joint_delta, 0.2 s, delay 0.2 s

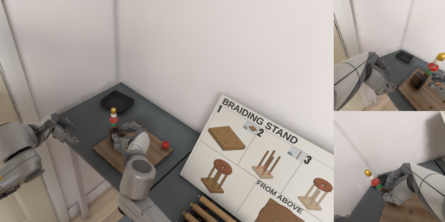R joints 29 31 -62 97 -27 -35 147, 642 24 105, 33 85 -42, 94 -34 4, 20, tips 16 32 135, 25 68 135, 7 69 135, -11 43 72. L joints 4 13 -29 119 -18 -72 94, 584 152 90, 46 -48 -75, -72 -70 0, 15, tips 15 -29 135, 17 -72 135, 7 -47 80, -11 -44 71. Torso joints 783. Base. Camera 128 -263 737, 72 20 -67, 35 -93 10

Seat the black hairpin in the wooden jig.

R507467503457494520495501t500500500i500500500m500500500r500500500 Lt500500500i500500500m500500501r500500500 B500500500
